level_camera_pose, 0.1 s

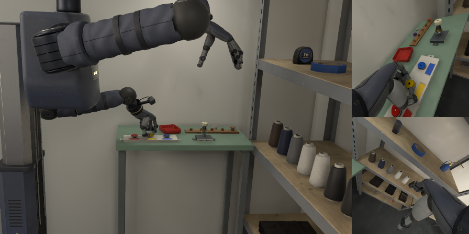R 141 132 1212, 0 100 0, 100 0 6, 96, tips 15 -12 123, 21 106 124, 4 106 125, -13 107 122, -28 104 102. L -89 498 1589, 16 98 -9, -49 0 -87, 11, tips 17 -28 107, 18 -64 108, 7 -44 68, -10 -41 61, -22 -40 55. Base. Camera 511, 1 25 97, 100 -4 0
R535533553500600500600500506096t500500500i500500500m500500500r500500500l500500500 L478624647516598491451500413011t500500500i500500500m500500500r500500500l500500500 B500500500

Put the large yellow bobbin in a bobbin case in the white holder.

L478625647516598491451500413012t500502500i500499500m500500501l500500501
